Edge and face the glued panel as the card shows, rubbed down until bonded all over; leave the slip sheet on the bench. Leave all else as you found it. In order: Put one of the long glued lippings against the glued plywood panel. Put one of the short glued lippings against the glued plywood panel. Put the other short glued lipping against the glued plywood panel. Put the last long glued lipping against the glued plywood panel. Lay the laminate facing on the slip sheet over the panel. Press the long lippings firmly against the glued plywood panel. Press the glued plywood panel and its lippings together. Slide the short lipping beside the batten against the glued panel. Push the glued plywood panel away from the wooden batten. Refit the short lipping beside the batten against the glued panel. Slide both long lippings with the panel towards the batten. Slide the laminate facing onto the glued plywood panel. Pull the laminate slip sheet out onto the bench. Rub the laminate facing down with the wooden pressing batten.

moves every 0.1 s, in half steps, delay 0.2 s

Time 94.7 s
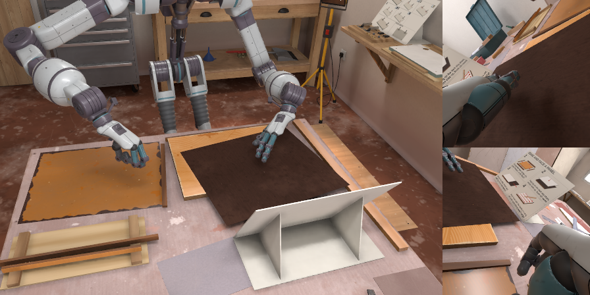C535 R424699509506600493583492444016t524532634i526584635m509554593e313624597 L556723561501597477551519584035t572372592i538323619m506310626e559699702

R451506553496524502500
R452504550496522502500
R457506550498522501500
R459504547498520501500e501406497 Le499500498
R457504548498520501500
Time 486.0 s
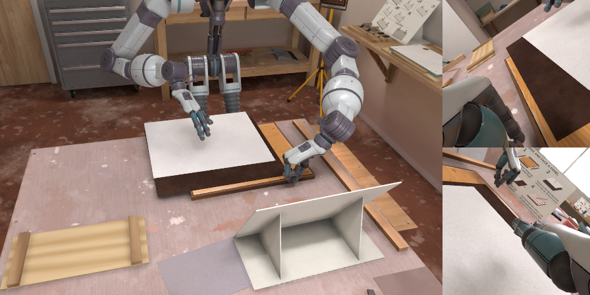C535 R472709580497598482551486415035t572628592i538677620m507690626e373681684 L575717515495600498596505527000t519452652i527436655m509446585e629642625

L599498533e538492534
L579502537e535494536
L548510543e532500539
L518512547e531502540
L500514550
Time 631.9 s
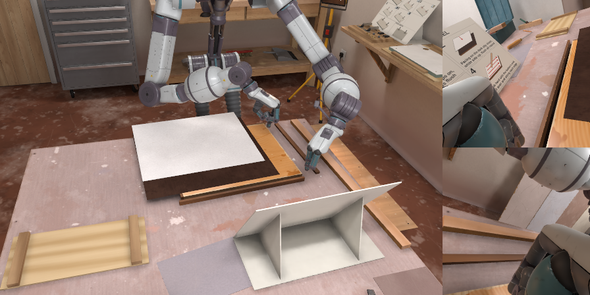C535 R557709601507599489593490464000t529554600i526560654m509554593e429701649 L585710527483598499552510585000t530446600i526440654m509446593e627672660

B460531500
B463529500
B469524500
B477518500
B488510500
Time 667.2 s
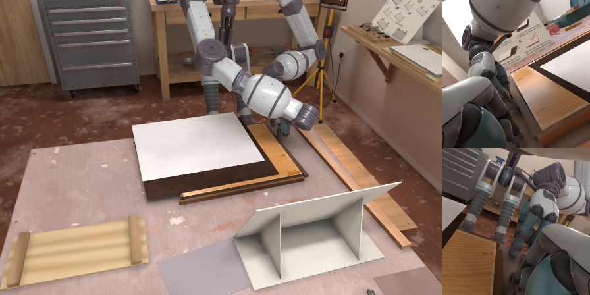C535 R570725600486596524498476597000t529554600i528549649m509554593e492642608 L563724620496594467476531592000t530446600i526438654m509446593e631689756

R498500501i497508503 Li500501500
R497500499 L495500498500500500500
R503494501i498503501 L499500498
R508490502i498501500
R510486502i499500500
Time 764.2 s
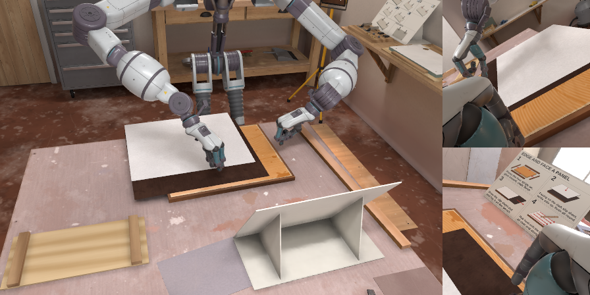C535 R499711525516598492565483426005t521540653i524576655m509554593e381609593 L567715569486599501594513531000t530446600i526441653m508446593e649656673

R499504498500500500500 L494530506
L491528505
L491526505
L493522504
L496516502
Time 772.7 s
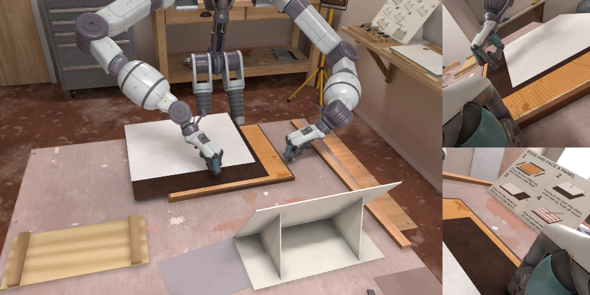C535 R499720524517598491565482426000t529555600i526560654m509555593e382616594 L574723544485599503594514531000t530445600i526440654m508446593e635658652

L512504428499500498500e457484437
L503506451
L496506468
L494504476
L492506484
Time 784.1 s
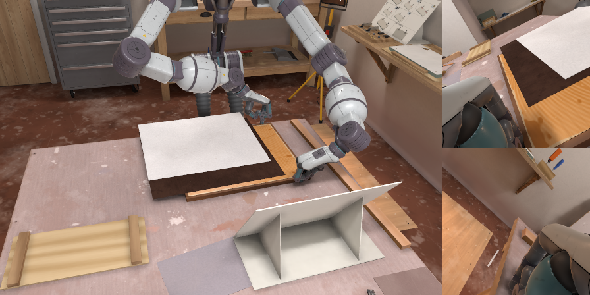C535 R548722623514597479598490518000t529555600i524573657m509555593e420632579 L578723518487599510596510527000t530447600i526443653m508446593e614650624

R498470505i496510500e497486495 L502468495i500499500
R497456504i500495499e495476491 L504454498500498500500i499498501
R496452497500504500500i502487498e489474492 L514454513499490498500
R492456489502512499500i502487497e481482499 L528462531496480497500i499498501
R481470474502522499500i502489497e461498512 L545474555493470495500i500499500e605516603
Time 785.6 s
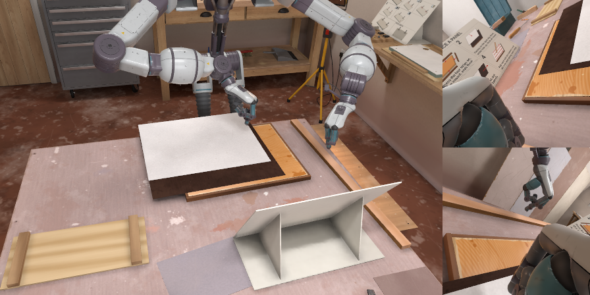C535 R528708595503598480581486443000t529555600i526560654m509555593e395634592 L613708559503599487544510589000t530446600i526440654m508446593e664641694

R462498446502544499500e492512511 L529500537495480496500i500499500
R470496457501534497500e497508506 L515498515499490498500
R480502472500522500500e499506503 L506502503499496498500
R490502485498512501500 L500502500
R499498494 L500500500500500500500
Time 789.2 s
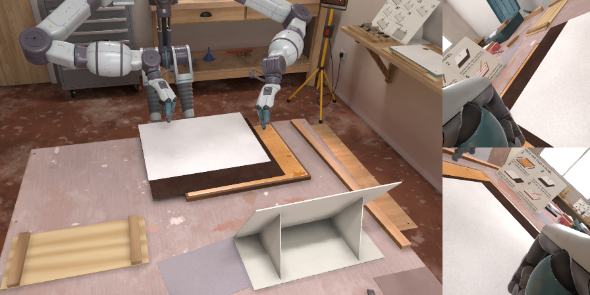C535 R446707600498598482555486417000t529555600i526560654m509555593e320636613 L548706585509598483529514595000t530446600i526441653m508446593e595637723

hold
hold
hold
hold
hold
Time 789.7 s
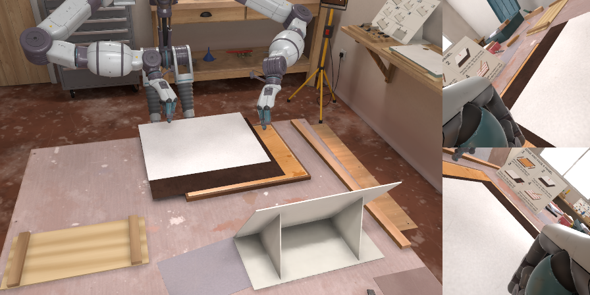C535 R447707599498598482555486417000t529555600i526560654m509555593e320636613 L548707585508598483529514595000t530446600i526441653m508446593e596637723

hold
Lt501498501i500498501
Lt513486507i497465506m499498517
Lt529467510i499424497m497469552
Lt538452504i508397472m497406555
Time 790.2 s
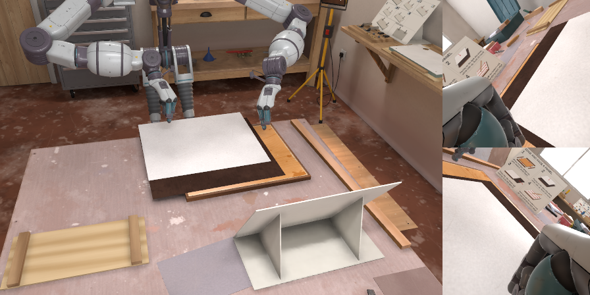C535 R447707599498598482555486417000t529555600i526560654m509555593e320636613 L549707585508598483529514595000t533444602i525433656m508446597e595637723

Lt532447490i510415461m499371513
Lt516456479i511451467m501397480
Lt504472480i507481482
Lt497487490m500488489
Lt496495496i502496495m500497496
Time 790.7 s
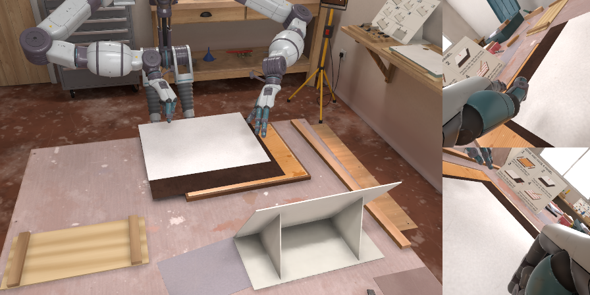C535 R447707599498598482555486417000t529555600i526560654m509555593e320636613 L548707585508598483529514595036t577377594i535327625m506314629e595637723

Rt502502501i499505501m500500501 Lt497499501
Rt514513507i497534505m499502517 Lt498500501i501496496m500499499
Rt530532510i500574497m497531552
Rt538547504i507599474m497593555 Li501496495
Rt532552490i509583461m499629513 Li500499498
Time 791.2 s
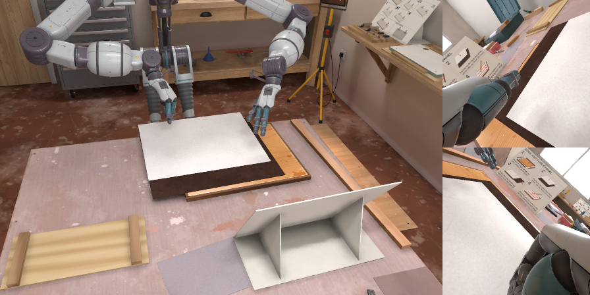C535 R447707599498598482555486417000t543568608i523594659m507557616e320636613 L549707585508598483529514595035t572372592i538323621m506310625e595637723

Rt515544480i511545469m501603480
Rt500529481i508515485 Li500501501
Rt496513490i505504495m500512488
Rt496505496
Rt500501498i501502498 Le496508502
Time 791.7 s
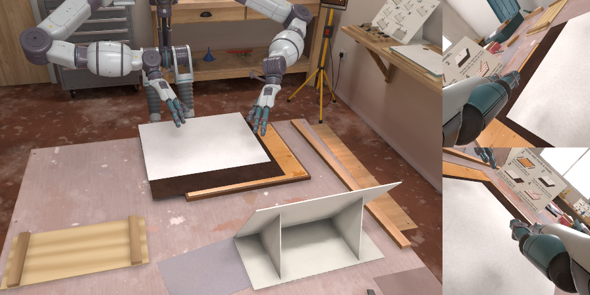C535 R447707599498598482555486417033t574628591i537676621m506688627e320636613 L549707585508598483529514595035t572372592i538323619m506310626e595637723

Rt501500500m500501499 Le489526508
Rt501499502m500501500 Le480542513
Rt499499502 L500500500e476550515
Rt499500501 Le473552512
Rt500500501 Le470554512
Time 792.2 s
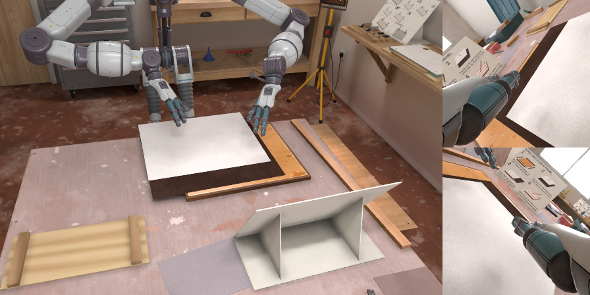C535 R447707600498598482555486417036t575627591i538678619m506690625e320636613 L549707585508598483529514595035t572372592i538323620m506310626e592645726

Rt499501500 Le465556512
Rt501500500 Le461560512
Le457562509
Le454562507
Rt498500500 Le450562504
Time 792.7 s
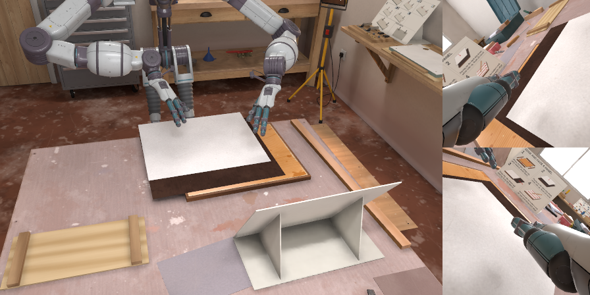C535 R447707600498598482555486417036t575627591i538678619m506690626e320636613 L549707585508598483529514595035t572372592i538323620m506310626e582660729

Rt497501500 Le446562501
Rt498501500 Le440564498
Le436562495
Le434560492
Le445546491
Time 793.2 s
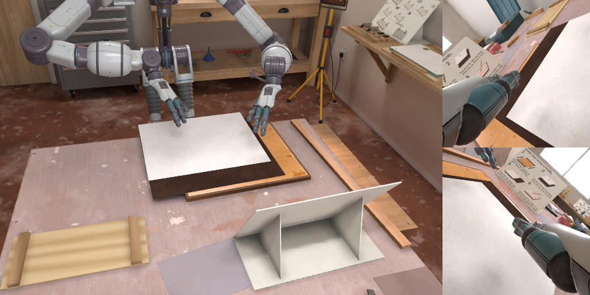C535 R447707599498598482555486417035t573628592i538678619m506690626e320636613 L549707585508598483529514595035t572372592i538323620m506310626e567677729

hold
Rt500499500
Rt500499500
Rt499500500
hold
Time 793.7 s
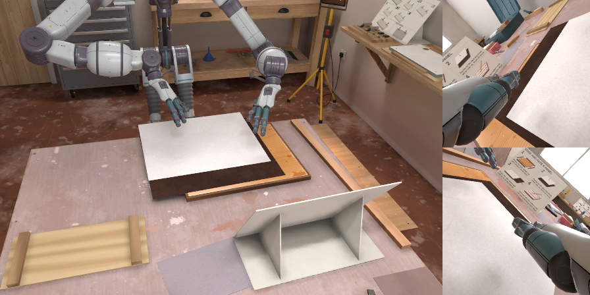C535 R447707599498598482555486417035t573628592i538678619m506690626e320636613 L549707585508598483529514595035t572372592i538323620m506310626e560683728

Re497508504
Re494522514
Re491534525
Re489538531
R498502501e492540532
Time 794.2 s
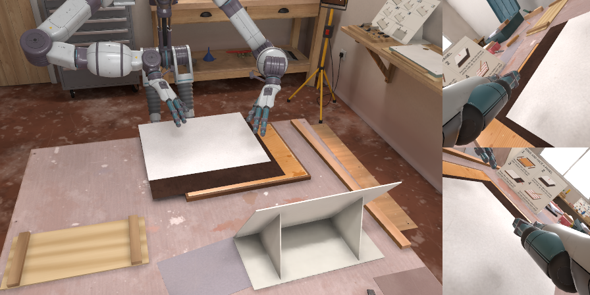C535 R447707599498598482555486417035t572628592i538678619m506690626e319640616 L549707585508598483529514595035t572372592i538323620m506310626e560683728

Re493540533
Re495540532
Re495538532
Re497540533
Re498534530
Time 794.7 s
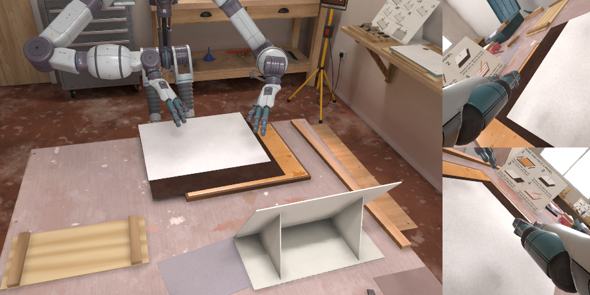C535 R447707599498598482555486417035t572628592i538678619m506690626e317651625 L549707585508598483529514595035t572372592i538323620m506310626e560683728

hold
hold
hold
R500504500 L500502500
R503512501 L503512501
R505526502 L505526502
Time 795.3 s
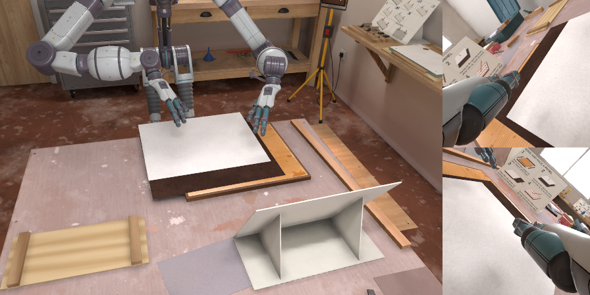C535 R447707599498598482554486417035t572628592i538678619m506690626e317655629 L549707585508598483529514595035t572372592i538323620m506310626e560683728

R508544502 L508546502
R511560503 L511560503
R511560503 L511560503501500502500
R506550503 L507550501e481512508
R503538501 L503540501e481512508
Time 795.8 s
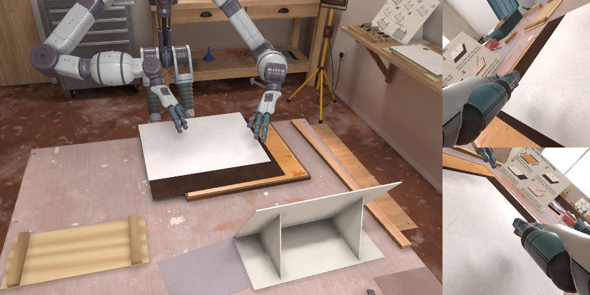C535 R449718600498598482554486417035t572628592i538678619m506690626e319661632 L550718586508598484529513595035t572372592i538323620m506310626e558684731

R501532502 L501532502e488508507
R501528502500498500500 L500526500e493506504
R500524500 L500526500e493506504
R499524498 L500526500e493506504
R499526498 L500524500e493504504
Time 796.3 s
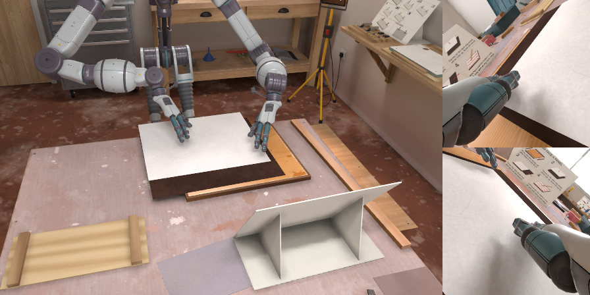C535 R450728600498598482555486418035t572628592i538678619m506690626e320663634 L551728586508598484528513595035t572372592i538323620m506310626e555687732

R500526500 L500524500e493504504
R499522503 L500524500e495504503
R498522501i500499501m501499501 L498520501e495504503
R497518499 L498518501i500501501e496504500
R499514498505500504500i501496504 Lm501503503e498502496
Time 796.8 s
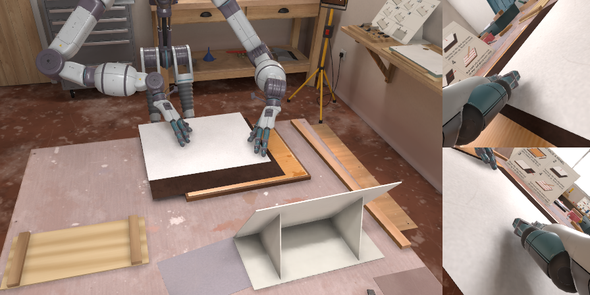C535 R450733600499598480555484418038t572628592i537680616m505693622e320665636 L551733586507598482528515595037t572372592i537321618m506308623e553688732

Ri501495505m501496505 Lm501504504
Ri501495506m502495506 Li501504504m501505506
Ri501496505m502494507 Lm502504505
Rm502493508 Li501504505
R501512497i501495506m502493508 L505510497m502505507
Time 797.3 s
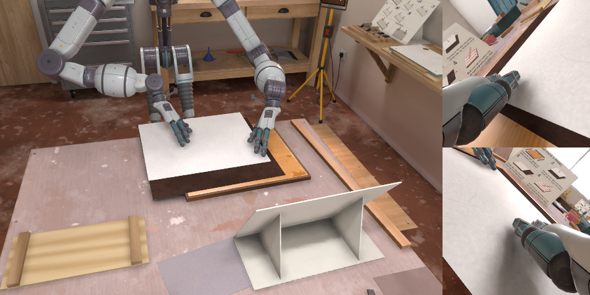C535 R450733600500598479554482418038t572628592i537680616m506693622e320666636 L551734586507598481528517595037t572372592i537321617m505308623e553688733

R506514494m502493508 L511512494m502506507
R515514490i502495507m502492509 L517512489i500505506m501506507
R526514484i502494507 L526512484508498498500m500506507
R535516477i502493508m503492509 L536512478i499505506m500506507
R541518471i502495506 L545512474
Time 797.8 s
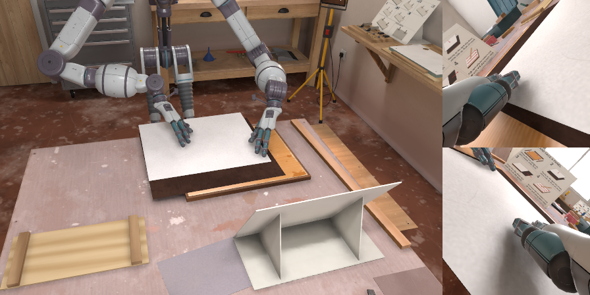C535 R452733599501597478554481418037t572628592i537679617m505691624e323667636 L553733585507598480528517594036t572372592i539322618m507309624e554687731

R545518469i502494507 L548510472m499505506
R547518468m504492508 L551510473i498505505
R548518470i502493507m504492509 L551510473m498505505
R546520471i503494506 L550510471i498505505m498506506
R545520469512498510500i503494507 L548510472i498504504
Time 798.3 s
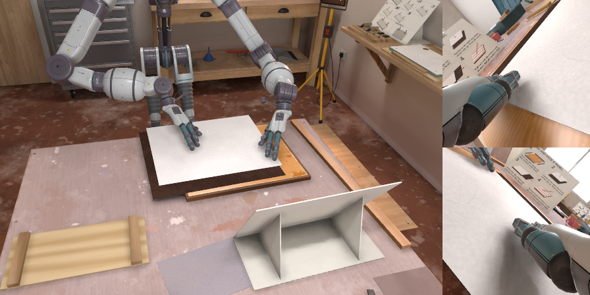C535 R465733591501597477554479418035t572628592i537678619m506690625e334671631 L566733577507598480528518594035t572372592i539323620m507310626e558684724

R545520469 L550510471m498505505
R547518468i502493508m503492509 L550510471i498504504
R548520470i502494506 L550510471
R546520471i502495506m503491509 L549510474508496498500i498504504
R542520473i502494506m503492508 L548510475i499502503
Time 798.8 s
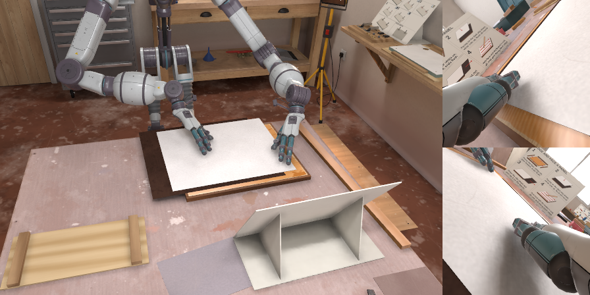C535 R477734583502597476554479419035t572628592i538678619m506690625e346674627 L578733570507598480528517594034t572372592i537324621m506312627e562680714

R537520476515498510500i501493507 L541510476
R530520480m502491509 L534510479
R519520485i501493507 L525510487
R511522492 L516510492i499502502m499503504
R504522495
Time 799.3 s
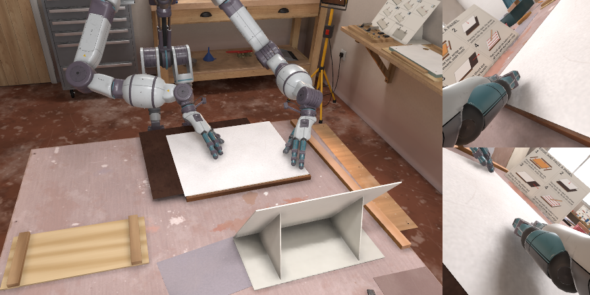C535 R486733578502597476554479419035t572628592i538677619m507689626e355675625 L587732565507598480528517595034t572372592i537324621m507311627e563678707

L505512497m499503503
Ri501494507 Lm499503503
Ri500494507 Li499501502
hold
R498520496 Li499501502
L503514496i500503503m499503503
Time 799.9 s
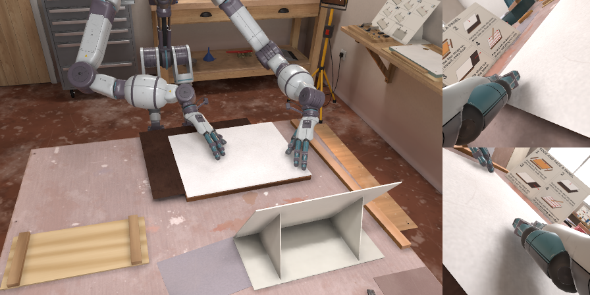C535 R487733577502597476555479419035t572628592i538677620m506689626e356675624 L588733565508598481528517595035t572372592i537323620m506311626e563678707

R495518496m503492509 L502514495i500505504
L499514494
R493520495i500494506m503493508 L499514494i501501501
R492520493 L497516495i501501501m499503504
R492518493i499495505m502493507 L496516493
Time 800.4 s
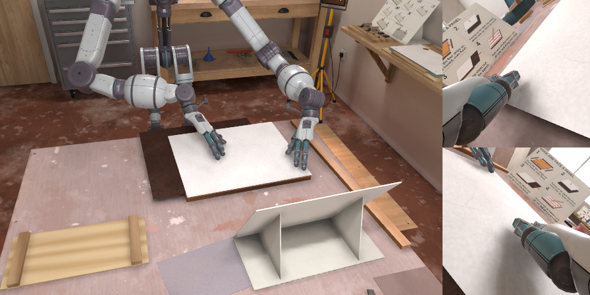C535 R487733577502597476555479419034t572628592i538677620m507689627e355674624 L587733564508598480527517595034t572372592i537324620m506311626e563678706

R492518493m501493507 L496514493i501501501m499503504
Rm500494507 L496514493i501502502
R493518495 Lm500503504
Ri497495506 L498514496
Rm499495506 L499516498i502503504
